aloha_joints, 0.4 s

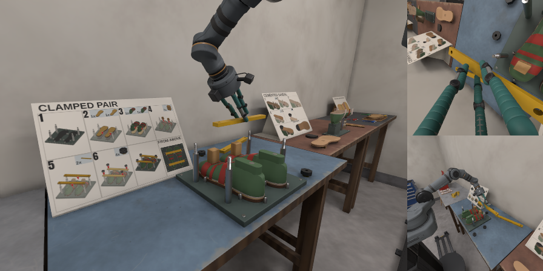R joints -54 48 62 68 -69 75 -50, 631 -20 196, 3 -66 -75, -88 34 -34, 33. Torso joints 836. Base. Camera 147 557 311, 76 -60 -26, -62 -79 0
[-0.935, 0.829, 1.081, 1.180, -1.199, 1.311, -0.867, 0.26, 0.836, 0.000, 0.000, 0.000]

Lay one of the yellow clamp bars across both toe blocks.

[-1.050, 0.764, 1.108, 1.133, -1.169, 1.467, -0.823, 0.17, 0.837, 0.000, 0.000, 0.000]
